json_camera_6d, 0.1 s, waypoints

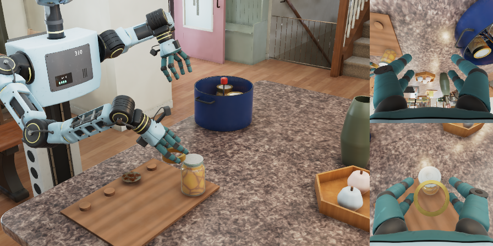R -25 82 1315, 70 53 48, 29 39 -87, 66, tips 18 -41 131, 19 41 131, -19 42 131, -19 -42 131. L -20 -191 1632, 38 90 19, 53 -38 76, 73, tips 19 45 131, 19 -45 131, -19 -45 131, -19 44 131. Base. Camera 808, -2 -91 -42
{"right": {"position": [-0.025, 0.082, 1.315], "rotation": [0.653, -0.748, -0.121, 0.291, 0.395, -0.871], "gripper": 0.066, "thumb": [0.018, -0.041, 0.131], "index": [0.019, 0.041, 0.131], "middle": [-0.019, 0.042, 0.131], "ring": [-0.019, -0.042, 0.131]}, "left": {"position": [-0.020, -0.191, 1.632], "rotation": [-0.754, 0.191, 0.628, 0.533, -0.381, 0.755], "gripper": 0.073, "thumb": [0.019, 0.045, 0.131], "index": [0.019, -0.045, 0.131], "middle": [-0.019, -0.045, 0.131], "ring": [-0.019, 0.044, 0.131]}, "base": [0.000, 0.000, 0.000]}

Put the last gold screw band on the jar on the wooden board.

{"right": {"position": [-0.024, 0.078, 1.321], "rotation": [0.655, -0.739, -0.156, 0.252, 0.409, -0.877], "gripper": 0.066, "thumb": [0.018, -0.041, 0.131], "index": [0.019, 0.041, 0.131], "middle": [-0.019, 0.028, 0.130], "ring": [-0.019, -0.028, 0.130]}, "left": {"position": [-0.020, -0.190, 1.632], "rotation": [-0.752, 0.192, 0.631, 0.534, -0.384, 0.753], "gripper": 0.074, "thumb": [0.019, 0.045, 0.131], "index": [0.019, -0.045, 0.131], "middle": [-0.019, -0.046, 0.131], "ring": [-0.019, 0.045, 0.131]}, "base": [0.000, 0.000, 0.000]}
